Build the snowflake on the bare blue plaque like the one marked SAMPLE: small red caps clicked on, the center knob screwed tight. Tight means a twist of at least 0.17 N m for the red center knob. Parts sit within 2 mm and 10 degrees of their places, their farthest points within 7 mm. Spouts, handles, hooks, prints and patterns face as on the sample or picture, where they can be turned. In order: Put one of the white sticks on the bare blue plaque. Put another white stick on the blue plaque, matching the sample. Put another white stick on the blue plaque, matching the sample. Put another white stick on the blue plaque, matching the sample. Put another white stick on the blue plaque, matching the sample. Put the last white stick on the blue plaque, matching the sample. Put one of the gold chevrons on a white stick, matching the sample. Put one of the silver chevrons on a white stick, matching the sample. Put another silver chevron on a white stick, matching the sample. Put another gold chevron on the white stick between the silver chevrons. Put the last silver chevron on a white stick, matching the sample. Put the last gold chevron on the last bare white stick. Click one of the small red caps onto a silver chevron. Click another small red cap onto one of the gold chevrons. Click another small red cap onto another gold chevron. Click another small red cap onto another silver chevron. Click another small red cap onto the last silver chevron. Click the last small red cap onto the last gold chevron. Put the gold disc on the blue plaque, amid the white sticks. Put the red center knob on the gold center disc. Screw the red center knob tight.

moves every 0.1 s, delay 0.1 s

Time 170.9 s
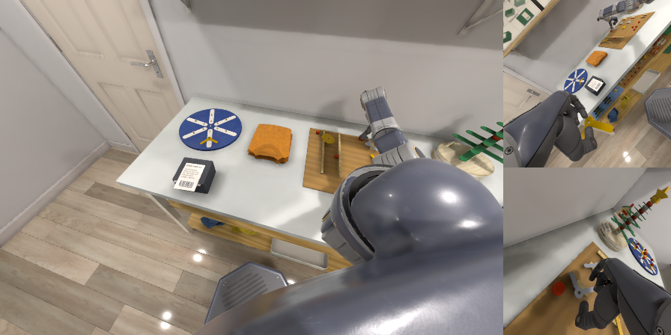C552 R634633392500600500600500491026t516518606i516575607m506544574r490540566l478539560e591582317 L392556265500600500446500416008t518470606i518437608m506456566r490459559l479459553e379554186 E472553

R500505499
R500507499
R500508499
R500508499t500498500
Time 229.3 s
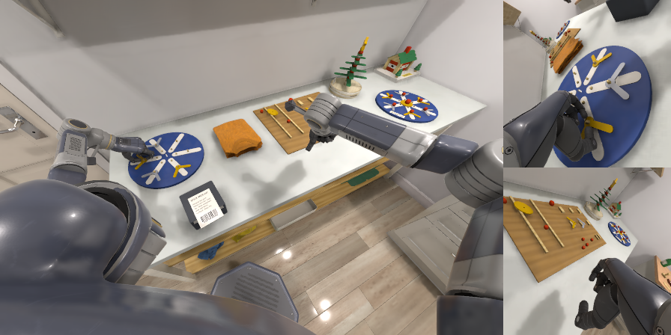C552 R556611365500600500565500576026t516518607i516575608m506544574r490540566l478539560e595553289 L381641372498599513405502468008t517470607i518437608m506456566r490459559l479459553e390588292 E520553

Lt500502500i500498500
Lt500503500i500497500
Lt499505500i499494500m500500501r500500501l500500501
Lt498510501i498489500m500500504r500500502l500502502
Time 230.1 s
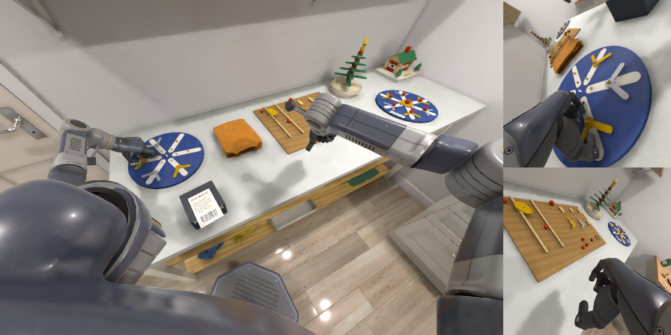C552 R556611365500600500565500576026t516518607i516575608m506544574r490540566l478539560e595553289 L381641372498599513405502468025t516481606i517425607m506457573r490459564l478461559e390588292 E520553

Lr500500502
hold
L500498499r500501501
L500496499r500501501
L501492499
L501489499
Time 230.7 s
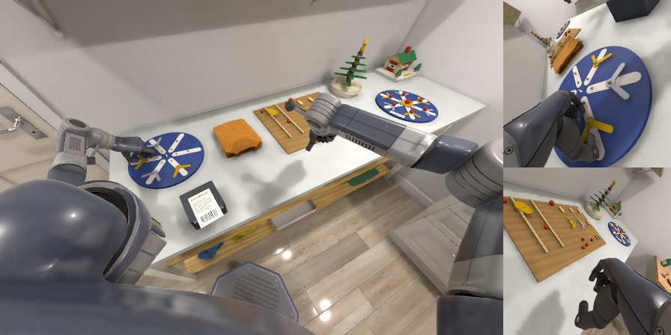C552 R556611365500600500565500576026t516518607i516575608m506544574r490540566l478539560e595553289 L381640372498599514405502468025t516481607i517425607m506456574r490460566l478461559e390587292 E520553

L503485499
L508482501e496493499
L518481505499501500500
L529481509
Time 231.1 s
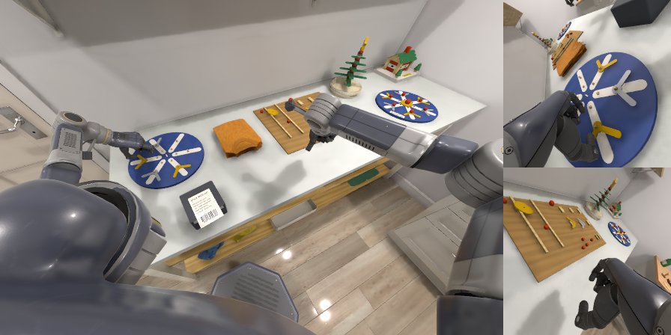C552 R556611365500600500565500576026t516518607i516575608m506544574r490540566l478539560e595553289 L385633373498599513405502468025t516481607i517425607m506456574r490460566l478461559e389585292 E520553

L539482512499501500500
L546485515498501500500
L550490516498501500500
L552495517498502499500e509501517
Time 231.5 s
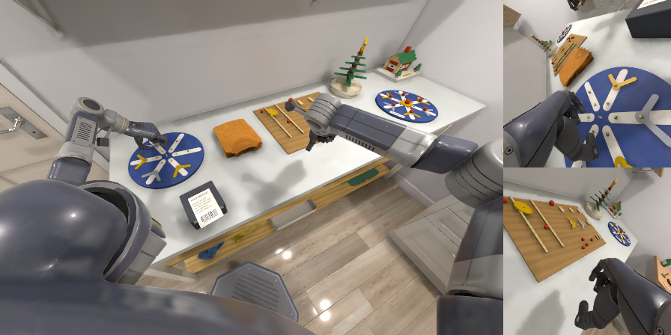C552 R556612365500600500565500576026t516518607i516575608m506544574r490540566l478539560e595553289 L403627380498599510405501469025t516481607i517425607m506456574r490460566l478461559e391587295 E520553

L552497517e510500519
L552498517498501500500e513500521
L553499517498502500500e516500523
L553499517e517499525
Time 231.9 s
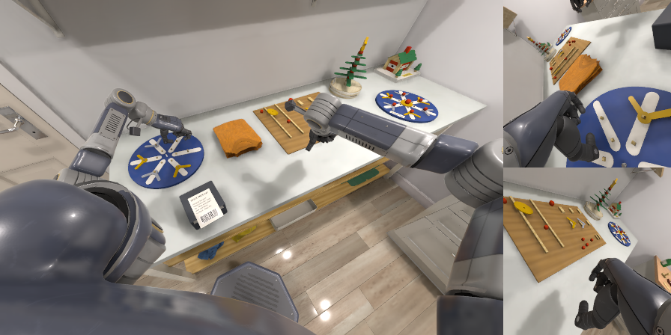C552 R556611365500600500565500576026t516518607i516575608m506544574r490540566l478539560e595553289 L426627387498600507404500472025t516481607i517425607m506456574r490460566l478461559e396586304 E520553

L552498517499501499500e519497526
L551498517498501499500e522496527
L552498517498502499500e525495528
L552499516e527495529
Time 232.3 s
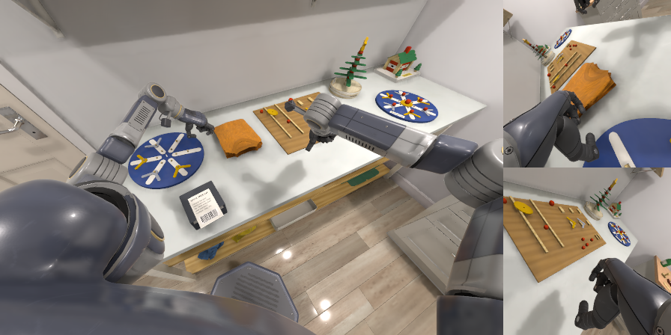C552 R556612365500600500565500576026t516518607i516575608m506544574r490540566l478539560e595553289 L449627395499600504403500474025t516481607i517425607m506456574r490460566l478461559e405585316 E520553

L552498517499501500500e530492528
L552497517498501500500
L550496516
L544496514499501500500
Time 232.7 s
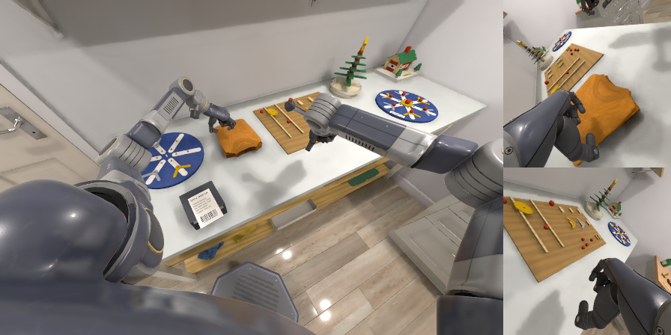C552 R556612365500600500565500576026t516518607i516575608m506544574r490540566l478539560e595553289 L471626403500600501403500476025t516481607i517425607m506456574r490460566l478461559e419581327 E520553

L534497510
L523497506500501499500
L512498502
hold
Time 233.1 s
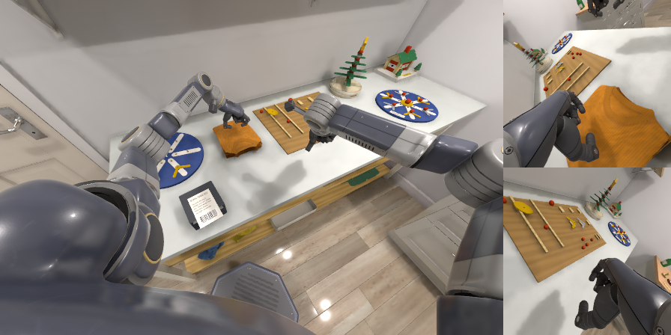C552 R556612365500600500565500576026t516518607i516575608m506544574r490540566l478539560e594553289 L482625406500600500403500477025t516481607i517425607m506456574r490460566l478461559e428579332 E520553

hold
hold
hold
hold
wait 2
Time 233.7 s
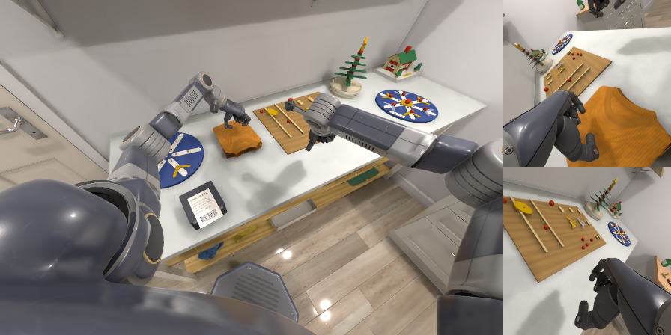C552 R556612365500600500565500576026t516518607i516575608m506544574r490540566l478539560e595553289 L482625406500600500403500477025t516481607i517425607m506456574r490460566l478461559e428579332 E520553

hold
B501499500
B505495500
B511489500
B516483500
B521478500
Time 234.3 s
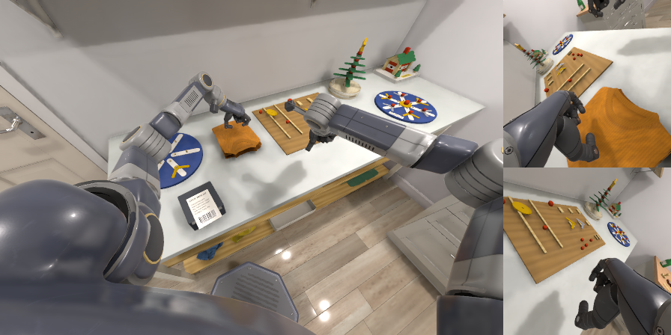C552 R556611365500600500565500576026t516518607i516575608m506544574r490540566l478539560e598553290 L483625407501600500403501477025t516481607i517425607m506456574r490460566l478461559e431579333 E520553

B527474501
B532469501
B535464501
B539461500
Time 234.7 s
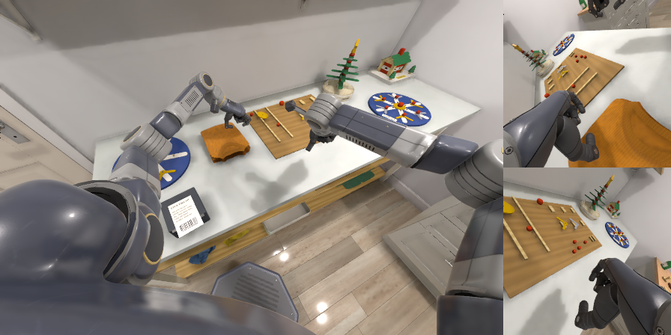C552 R556612365500600500565500576026t516518607i516575608m506544574r490540566l478539560e598553290 L482625407500600500403500477025t516481607i517425607m506456574r490460566l478461559e432579333 E520553

L501499498 B542458500
B545455501
B547452501
B549451501
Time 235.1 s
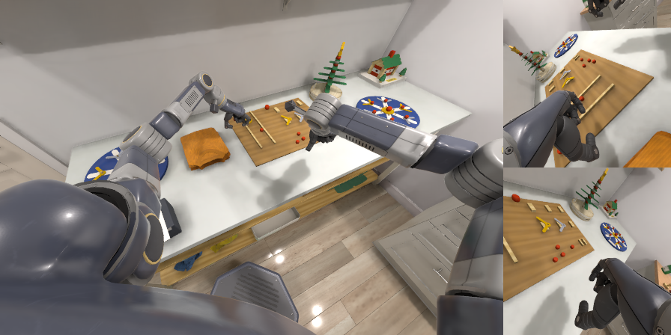C552 R556612365500600500565500576026t516518607i516575608m506544574r490540566l478539560e598553290 L482626406500600500403500477025t516481607i517425607m506456574r490460566l478461559e432579333 E520553

B550450501
B550450501
B550450501
B549451500
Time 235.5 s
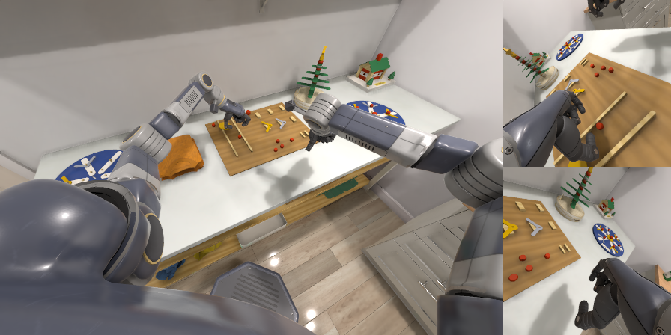C552 R556612365500600500565500576026t516518607i516575608m506544574r490540566l478539560e598553290 L482626406500600500403500477025t516481607i517425607m506456574r490460566l478461559e431579333 E520553

B548452500
B545454501
B543457501
B539461501
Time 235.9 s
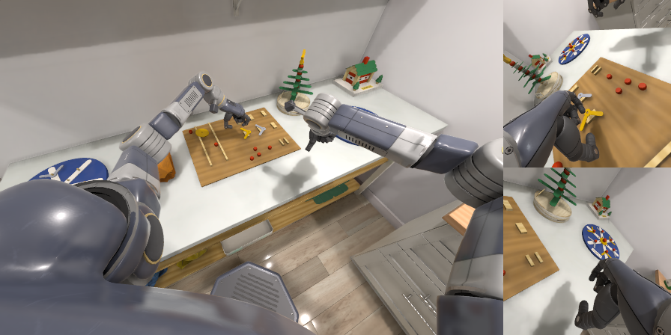C552 R556612365500600500565500576026t516518607i516575608m506544574r490540566l478539560e597553290 L482626406500600500403500477025t516481607i517425607m506456574r490460566l478461559e430579333 E520553

B535465500
B531469501
B527473501
B522478500
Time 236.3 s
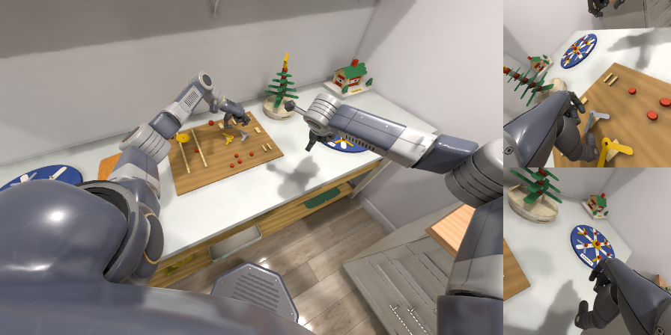C552 R555612365500600500565500576026t516518607i516575608m506544574r490540566l478539560e596553289 L481625406500600500403500477025t516481607i517425607m506456574r490460566l478461559e429579332 E520553

B517483500
B511489500
B505494500
hold
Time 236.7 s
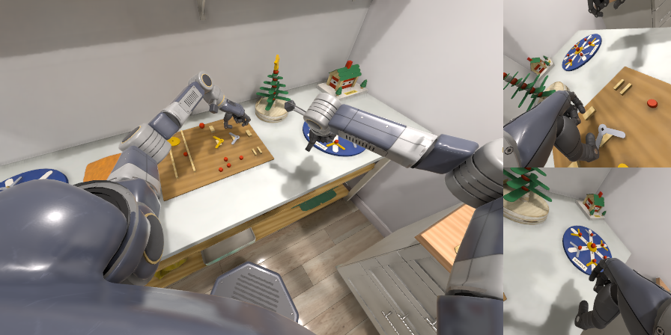C552 R555612365500600500565500576026t516518607i516575608m506544574r490540566l478539560e594553288 L481626406500600500403500477025t516481607i517425607m506456574r490460566l478461559e427579331 E520553

hold
hold
hold
R502501500
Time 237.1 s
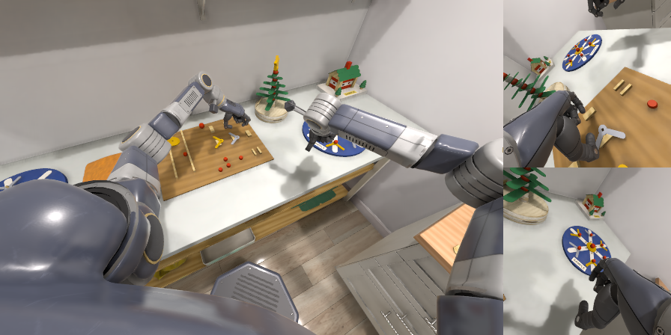C552 R556611365500600500565500576026t516518607i516575608m506544574r490540566l478539560e595553289 L482625406500600500403500477025t516481607i517425607m506456574r490460566l478461559e428579332 E520553

hold
hold
hold
hold
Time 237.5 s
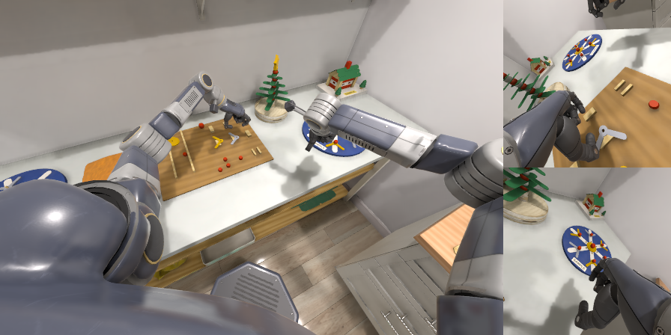C552 R556612365500600500565500576026t516518607i516575608m506544574r490540566l478539560e595553289 L482625406500600500403500477025t516481607i517425607m506456574r490460566l478461559e428579332 E520553

Li500501500
L501503498t501495500i500505500
L500507498
L499513497
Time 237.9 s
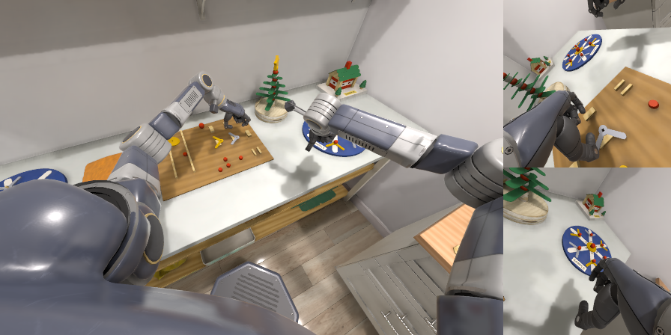C552 R556612365500600500565500576026t516518607i516575608m506544574r490540566l478539560e595553289 L482627406500600500403500477022t517479607i517428607m506456574r490460566l478461559e428580331 E520553

L499519497
L498522497
L499521497t499501500i500502500
L499517498t500500499i501503499m500500497r500500498l501500498
